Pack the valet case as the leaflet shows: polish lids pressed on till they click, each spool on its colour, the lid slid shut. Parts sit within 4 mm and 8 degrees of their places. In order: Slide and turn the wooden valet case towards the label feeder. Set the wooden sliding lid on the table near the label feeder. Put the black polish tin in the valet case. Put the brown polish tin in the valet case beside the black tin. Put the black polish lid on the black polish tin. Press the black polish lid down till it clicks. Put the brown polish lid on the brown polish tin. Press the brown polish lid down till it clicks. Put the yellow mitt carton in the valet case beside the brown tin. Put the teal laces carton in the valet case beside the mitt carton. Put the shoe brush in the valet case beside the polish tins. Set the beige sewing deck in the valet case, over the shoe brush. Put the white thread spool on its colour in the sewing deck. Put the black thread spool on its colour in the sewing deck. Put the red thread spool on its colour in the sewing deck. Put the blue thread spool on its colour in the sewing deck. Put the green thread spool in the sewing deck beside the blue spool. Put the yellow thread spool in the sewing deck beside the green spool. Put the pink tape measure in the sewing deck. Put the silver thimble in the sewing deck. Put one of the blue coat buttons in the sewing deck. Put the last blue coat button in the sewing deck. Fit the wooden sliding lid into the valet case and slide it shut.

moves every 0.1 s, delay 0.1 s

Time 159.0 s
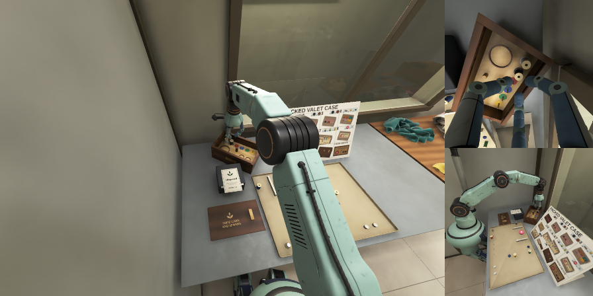C549 R511633391499600505548496587026t500479647i518510647m482511647e533556305

B490498527
B483497544
B479496555
B478495560
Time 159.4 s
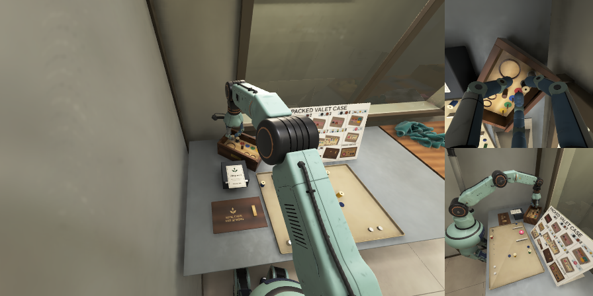C549 R511633391499600504548497588026t500479647i518510647m482511647e533557305

B479495556
B483496544
B490498528
R500501501
